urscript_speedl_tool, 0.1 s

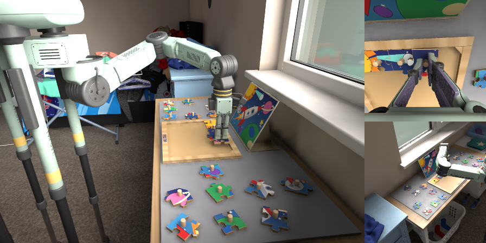R 130 398 781, 0 100 0, 4 0 -100, 9. Base. Camera 452, -1 41 91, 100 3 0

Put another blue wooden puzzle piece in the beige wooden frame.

speedl(in_tool([-0.004, 0.000, 0.015, 0.00, 0.00, -0.09]), a=5)
rq_move(240)
set_base([0.000, 0.000, 0.00])
